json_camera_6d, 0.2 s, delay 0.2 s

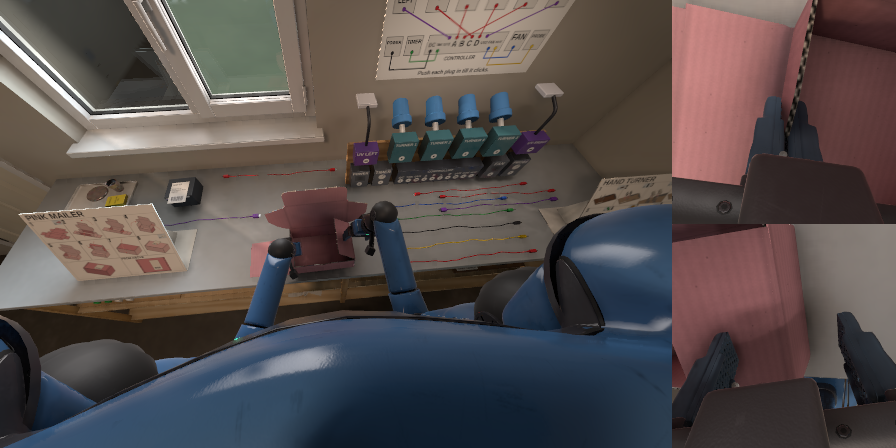R 76 47 843, -28 34 90, 96 0 29, 78. L -178 106 908, -5 11 99, 99 -12 6, 6. Base. Camera 887, 0 -48 -88
{"right": {"position": [0.076, 0.047, 0.843], "rotation": [-0.102, -0.940, 0.326, 0.956, -0.001, 0.295], "gripper": 0.078}, "left": {"position": [-0.178, 0.106, 0.908], "rotation": [-0.129, -0.986, 0.105, 0.991, -0.123, 0.059], "gripper": 0.006}, "base": [0.000, 0.000, 0.000]}

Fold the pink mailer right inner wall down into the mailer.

{"right": {"position": [0.054, 0.061, 0.864], "rotation": [-0.096, -0.958, 0.270, 0.994, -0.079, 0.077], "gripper": 0.078}, "left": {"position": [-0.178, 0.108, 0.911], "rotation": [-0.128, -0.985, 0.112, 0.991, -0.121, 0.065], "gripper": 0.000}, "base": [0.000, 0.000, 0.000]}
